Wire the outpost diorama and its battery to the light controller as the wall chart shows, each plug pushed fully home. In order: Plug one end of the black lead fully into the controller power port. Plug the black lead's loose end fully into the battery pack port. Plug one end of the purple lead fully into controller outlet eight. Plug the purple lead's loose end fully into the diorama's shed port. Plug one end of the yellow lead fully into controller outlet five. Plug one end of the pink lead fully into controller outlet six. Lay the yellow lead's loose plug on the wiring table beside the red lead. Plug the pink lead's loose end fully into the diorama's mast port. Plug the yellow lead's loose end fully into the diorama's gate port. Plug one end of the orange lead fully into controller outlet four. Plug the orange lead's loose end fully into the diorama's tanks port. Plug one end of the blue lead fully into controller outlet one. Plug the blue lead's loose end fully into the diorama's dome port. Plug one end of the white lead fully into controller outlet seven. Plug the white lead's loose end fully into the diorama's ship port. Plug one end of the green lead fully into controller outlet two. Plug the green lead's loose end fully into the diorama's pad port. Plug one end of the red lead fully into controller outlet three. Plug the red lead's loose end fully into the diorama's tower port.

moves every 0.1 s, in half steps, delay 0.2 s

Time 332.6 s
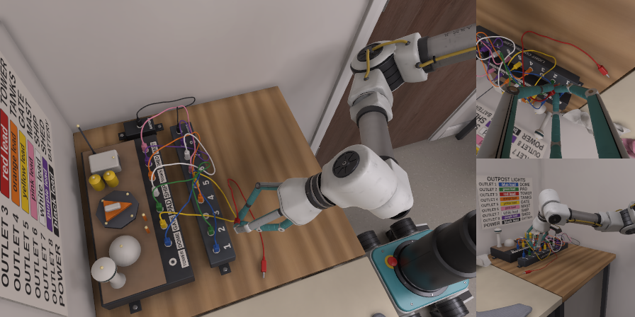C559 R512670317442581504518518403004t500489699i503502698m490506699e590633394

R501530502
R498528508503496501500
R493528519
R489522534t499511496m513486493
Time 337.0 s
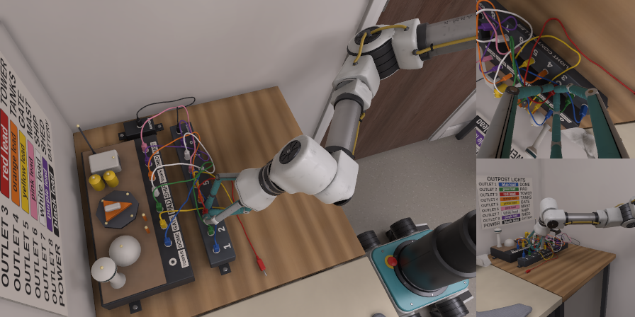C559 R495679327443582503534526410003t500489699i502501698m491507699e587627400

R502508499t500512496i490494495m516489493
R502508499t500513495i489493494m517488492
hold
R502506499i489494495
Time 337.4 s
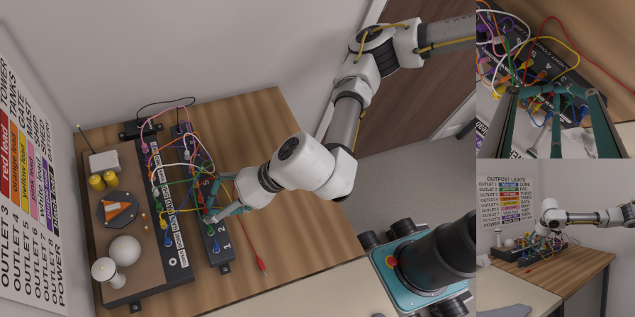C559 R495680327444583501534523409002t500489699i501501697m491507699e588627401

hold
hold
hold
hold
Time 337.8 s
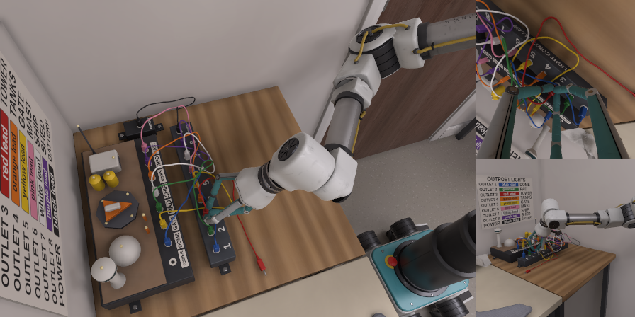C559 R495681327444583501534523409002t500490698i501501696m491507699e588627401

hold
R502498499t500511496i491494496m516488493
R502496499t500506498i498498499m509492496
R502494499t500499500i508504502m500498499
Rt500495501i512507503m495500500
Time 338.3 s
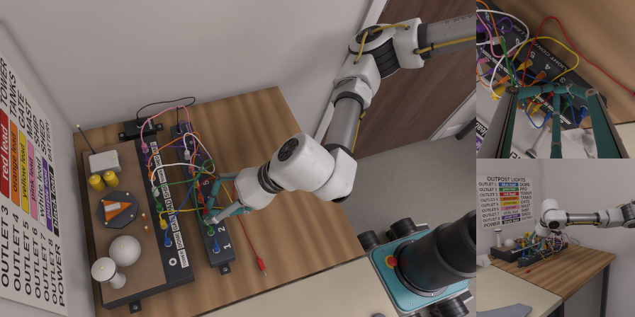C559 R495681327444583501534523409002t500490698i501501697m491507699e588627401

R500488500503498501500t500495501i513508503m495500500
R497480499506494501500t500496501i507504501m495500500
R496476498507492500500t500499500
R496478498507494500500m500501500
